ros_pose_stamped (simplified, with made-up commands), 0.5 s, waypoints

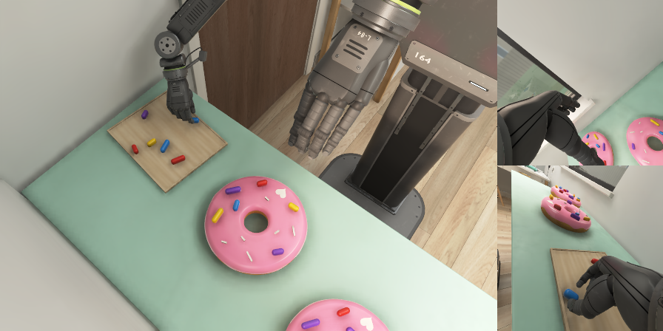R 385 -512 835, -12 15 -98, 78 62 0, 13, tips 13 22 104, 13 57 105, 6 37 62, -8 34 56, -17 33 50. L 515 -90 1325, 0 0 -100, -100 0 0, 81, tips 13 10 103, 18 -89 104, 3 -90 105, -11 -90 102, -24 -88 86. Base. Camera 783 14 1683, -38 -31 -87, -63 77 1
right_pose: {position: {x: 0.3852, y: -0.5120, z: 0.8346}, orientation: {x: -0.432, y: -0.897, z: -0.042, w: 0.086}}
right_gripper: {position: 0.0126}
right_thumb: {thumb_x: 0.0126, thumb_y: 0.0217, thumb_z: 0.1043}
right_index: {index_x: 0.0126, index_y: 0.0571, index_z: 0.1053}
right_middle: {middle_x: 0.0057, middle_y: 0.0366, middle_z: 0.0619}
right_ring: {ring_x: -0.0080, ring_y: 0.0340, ring_z: 0.0557}
right_little: {little_x: -0.0175, little_y: 0.0326, little_z: 0.0500}
left_pose: {position: {x: 0.5151, y: -0.0897, z: 1.3246}, orientation: {x: 0.707, y: -0.707, z: -0.001, w: 0.000}}
left_gripper: {position: 0.0806}
left_thumb: {thumb_x: 0.0126, thumb_y: 0.0103, thumb_z: 0.1033}
left_index: {index_x: 0.0177, index_y: -0.0890, index_z: 0.1043}
left_middle: {middle_x: 0.0033, middle_y: -0.0895, middle_z: 0.1052}
left_ring: {ring_x: -0.0105, ring_y: -0.0901, ring_z: 0.1021}
left_little: {little_x: -0.0237, little_y: -0.0879, little_z: 0.0857}
base: {forward: 0.0000, left: 0.0000, turn_left: 0.000}

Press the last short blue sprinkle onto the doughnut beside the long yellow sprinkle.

right_pose: {position: {x: 0.3838, y: -0.5094, z: 0.8207}, orientation: {x: -0.432, y: -0.897, z: -0.042, w: 0.087}}
right_gripper: {position: 0.0018}
right_thumb: {thumb_x: 0.0127, thumb_y: 0.0288, thumb_z: 0.1043}
right_index: {index_x: 0.0137, index_y: 0.0482, index_z: 0.1054}
right_middle: {middle_x: 0.0057, middle_y: 0.0367, middle_z: 0.0621}
right_ring: {ring_x: -0.0081, ring_y: 0.0340, ring_z: 0.0557}
right_little: {little_x: -0.0172, little_y: 0.0326, little_z: 0.0501}
left_pose: {position: {x: 0.5158, y: -0.0899, z: 1.3243}, orientation: {x: 0.707, y: -0.707, z: -0.001, w: 0.000}}
base: {forward: -0.0002, left: -0.0002, turn_left: 0.000}
